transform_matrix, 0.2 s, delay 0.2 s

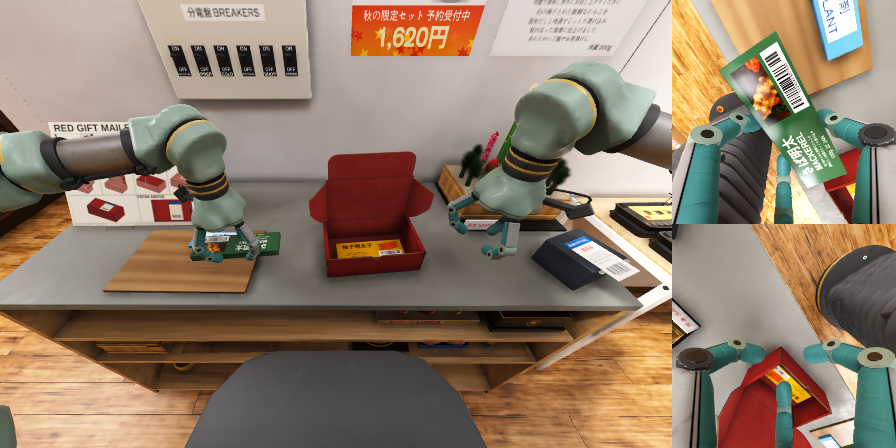R 423 -274 175, 4 0 -100, -44 90 -1, 46, tips 0 -31 133, 27 16 133, -27 16 133. L 446 213 121, 0 1 -100, 100 10 0, 65, tips 0 50 147, 31 -18 146, -31 -19 146. Base. Head 0 42. Camera 109 0 497, 74 0 -67, 0 -100 0
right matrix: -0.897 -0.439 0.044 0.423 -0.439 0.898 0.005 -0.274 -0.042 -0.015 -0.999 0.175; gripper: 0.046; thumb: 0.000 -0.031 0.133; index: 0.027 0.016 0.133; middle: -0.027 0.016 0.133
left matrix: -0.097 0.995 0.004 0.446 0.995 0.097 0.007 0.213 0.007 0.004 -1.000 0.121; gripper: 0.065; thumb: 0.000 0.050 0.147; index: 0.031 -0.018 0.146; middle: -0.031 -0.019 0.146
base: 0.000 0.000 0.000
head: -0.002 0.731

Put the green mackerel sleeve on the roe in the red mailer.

right matrix: -0.897 -0.439 0.044 0.423 -0.440 0.898 0.005 -0.274 -0.042 -0.015 -0.999 0.175; gripper: 0.047; index: 0.028 0.016 0.132
left matrix: -0.096 0.995 0.000 0.444 0.995 0.096 0.005 0.091 0.005 0.001 -1.000 0.126; gripper: 0.050; thumb: 0.000 0.030 0.143; index: 0.031 -0.005 0.144; middle: -0.031 -0.005 0.144
